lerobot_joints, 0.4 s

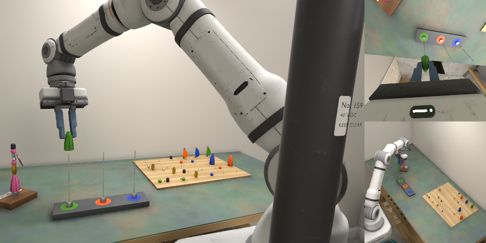R joints -39 39 72 7 87 21, 485 383 224, -31 -10 -94, 30 -95 1, 17. Torso joints 496. Base. Camera -245 342 376, 92 -36 -15, -35 -93 6
{"j1.pos": -39.4, "j2.pos": 38.9, "j3.pos": 72.3, "j4.pos": 6.7, "j5.pos": 86.8, "j6.pos": 20.5, "grip.pos": 15, "t1.pos": 495.6, "forward.pos": 0.0, "left.pos": 0.0, "turn_left.pos": 0.0}

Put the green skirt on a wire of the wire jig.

{"j1.pos": -39.4, "j2.pos": 39.5, "j3.pos": 72.8, "j4.pos": 6.8, "j5.pos": 85.7, "j6.pos": 20.4, "grip.pos": 0, "t1.pos": 495.6, "forward.pos": 0.2, "left.pos": 0.0, "turn_left.pos": 0.0}
